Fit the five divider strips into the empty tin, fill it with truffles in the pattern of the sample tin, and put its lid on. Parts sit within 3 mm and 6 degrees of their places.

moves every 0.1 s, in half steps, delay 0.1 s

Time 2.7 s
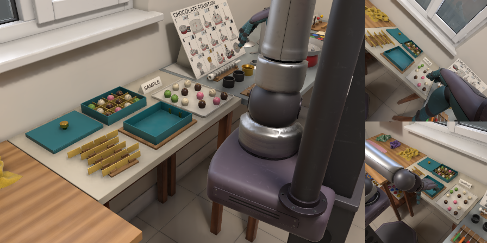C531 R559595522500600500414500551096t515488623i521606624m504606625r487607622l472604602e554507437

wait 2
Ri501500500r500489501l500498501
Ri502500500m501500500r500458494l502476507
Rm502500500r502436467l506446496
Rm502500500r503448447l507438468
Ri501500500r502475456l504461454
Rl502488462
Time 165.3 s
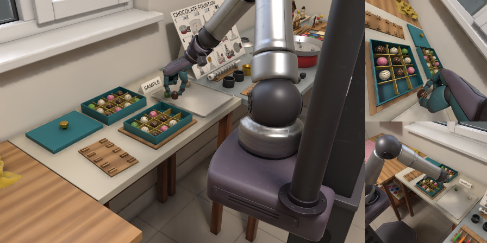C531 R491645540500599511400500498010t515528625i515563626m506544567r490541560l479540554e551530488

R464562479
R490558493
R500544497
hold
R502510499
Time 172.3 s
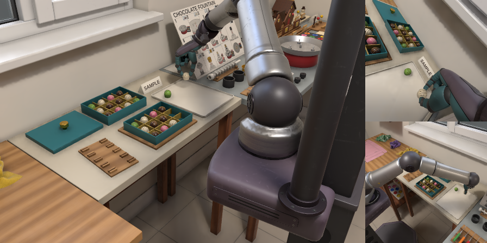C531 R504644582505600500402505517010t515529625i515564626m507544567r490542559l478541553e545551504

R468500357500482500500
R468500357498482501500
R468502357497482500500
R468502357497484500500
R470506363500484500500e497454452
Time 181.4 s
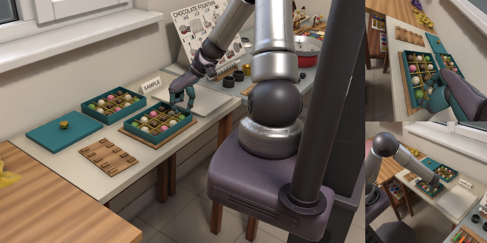C531 R500650522505600501401505489014t515526625i516566626m506544567r490541560l479541554e551526484

Rm500500502r500499505l500500503
R502490499m500500502l500500502
Rm500500502
Rm500500502r500500501l500500502
Rm500500502
Rm500500502
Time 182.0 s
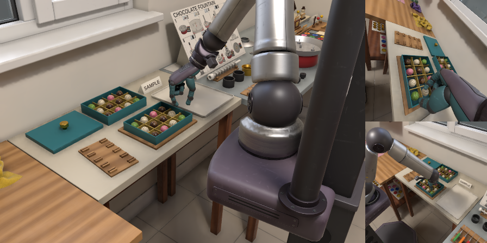C531 R500644522505600501401505489013t515527625i516566626m506543570r491540565l479541558e551523480

Rm500500502r500500501l500498502
Rm500500502
Rm500500502
Rt500499500i499502500m500500502
Rt500491502i500512502m499500512
Rt500477502i503525502m498514536
Rt500467499i507533499m497544548
Rt500470497i506527497m499559538
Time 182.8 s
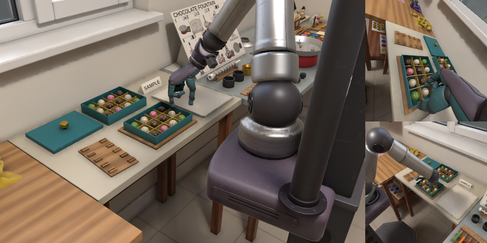C531 R500644522505600501401505489038t515513627i517584628m505547598r491540566l478539560e551523480

Rt500481496i506516496m502545516
Ri503506498m503526502
Rm502510499
hold
Rm500502500
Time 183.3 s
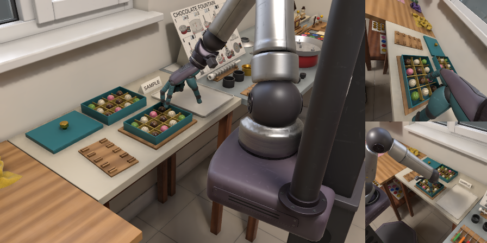C531 R500644522505600501401505489096t515488623i523602625m506605625r491540566l478539560e551523480

Rt500504501i500499500m500497500
R484500495500504500500t500517501i500490500m500488500
R458502491500508500500t500517501m500488500
R421502484501516502500t500514501m500488500
R389504478501522502500t500513500i500492499m500488500
R368506474501528502500t500514500i500489500m500488500
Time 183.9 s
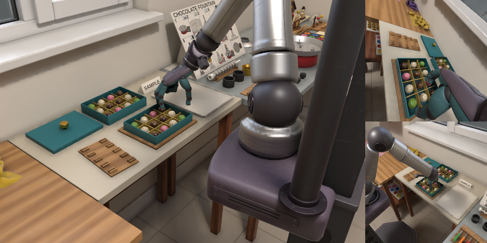C531 R492644521505600500400505494071t515506624i523592625m506592625r491540566l478539560e549523480

R358506474500530503500t500513500i500488500m500488500
R355506474501532504500t500504500i500488500m500488500
R355504474502530503500t500502500i500495500m500495500
R354504472502530503500t500502500i500495500m500495500
R356504471502530503500t500499500i500499500m500499500
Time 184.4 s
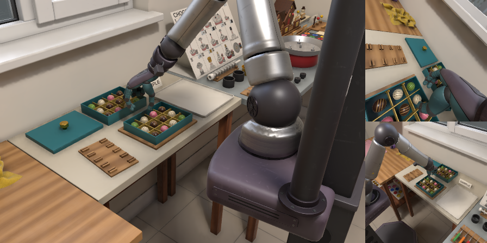C531 R463646516504600500401504515043t515518624i523576626m506576625r491540566l478539560e534525480

R355506474502532503500t501512498i500492499m500493498r500500498l501501498
R355506474502532503500t500504500i500498500m500498500r499500500l501500499
R355506474502532503500t501516497i500492499m500493499r500501498l500501498
R355504474502530503500t500495501i500502500m500502501r500500501l500500501
R357504472502530503500r500500501
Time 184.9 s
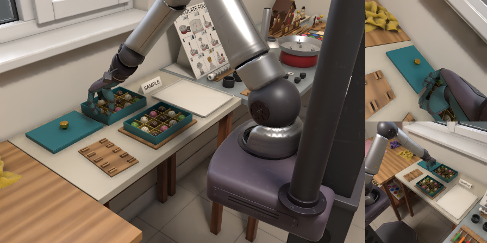C531 R433648511502600499407502537026t516529623i523569625m506569624r490540565l479539558e509529471

R358504474502530503500m500504501
R374502475502526503500
R397500480502520503500
R434498485501514502500
R467498492
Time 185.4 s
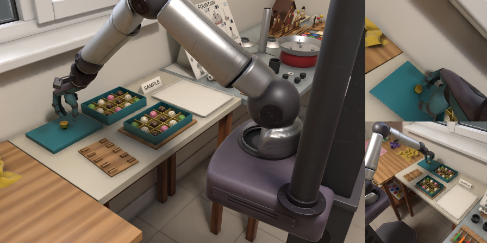C531 R406649506500600500415500553038t515520625i523573625m506573625r490540566l479539560e483541448

hold
hold
hold
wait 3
R504498502
hold
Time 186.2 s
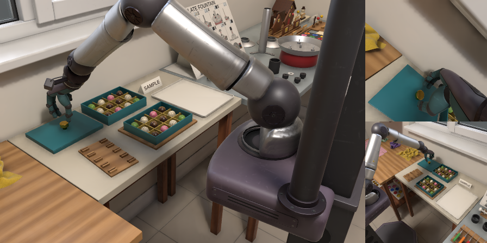C531 R403649505500600500417500555038t515520625i523573625m506573625r490540566l479539560e480544444

hold
hold
R504516502t500501500i500499500m500499500
R504534502e491518514
R504548502e490524520
R502546503500500503500e490524520
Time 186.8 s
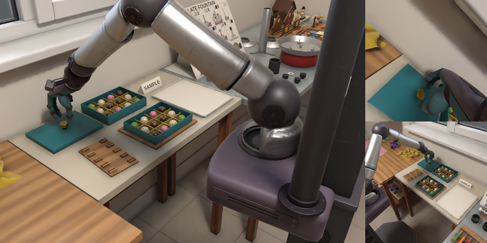C531 R404651505500600500417500555037t515521625i523572625m506572625r490540566l479539560e479545445

R504532502e492518516
Re496510508
R503504500
hold
hold
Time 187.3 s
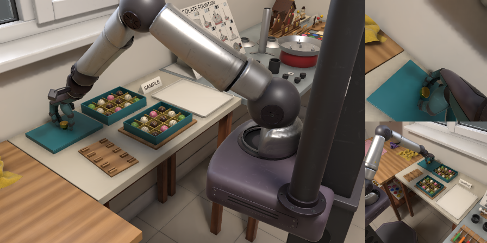C531 R404657506499600500417500555036t515521625i523572625m506572625r490540566l479539560e478548448

Rt500506500i500496500m500495500
hold
Ri500496500m500495500
Rt499505500i500496500m500495500
Rt499505500i500496500m500495500
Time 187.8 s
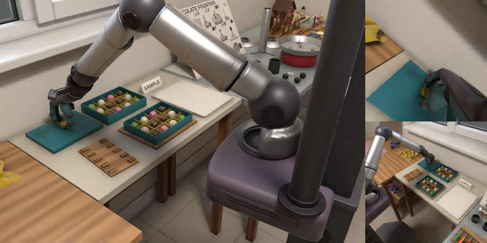C531 R404657506499600500417500555026t516527625i523568625m506567625r490540566l479539560e478548448

Rt500501500m500495500
Rt500506498i500499499m500497498
Rt502517494i499494498m500493496r500500498l500500498
Rt503528490i499490497m499489495r500500497
Rt503528489i498487496m499487494l501500497
R503494500t502526490m499486494r500500497
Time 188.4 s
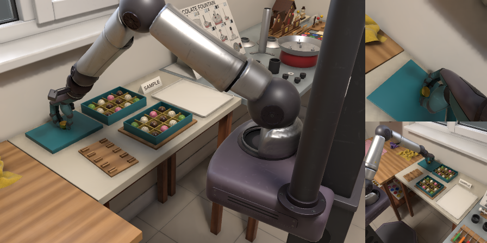C531 R404657506499600500417500555020t516531624i524566625m506565625r490540564l479539558e478548448

R503476500i498486496r500500497l501501497
R503454500
R506428501r500500497l500500498
R516414501r500500497l500500498
R549426506
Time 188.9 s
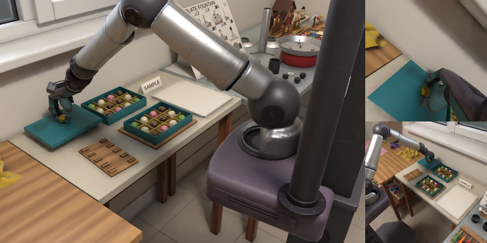C531 R404650506499600500417499555019t516531624i524566625m505564625r490540560l479540554e479545445

R583450510m500487495r500501498l500501498
R612476516
R623490518
R628496517r499501499l500501499
R629500516
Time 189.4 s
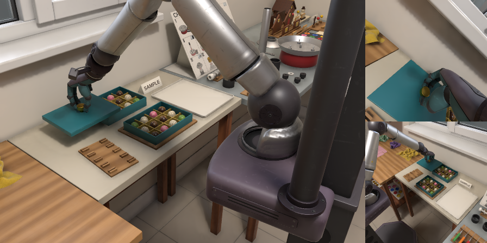C531 R422642508499600500417499556019t516531624i524566625m505564625r490541558l479541552e492532449

R629500516
R629500516r500501499l500500499
R629500516
R629500516
R629500516
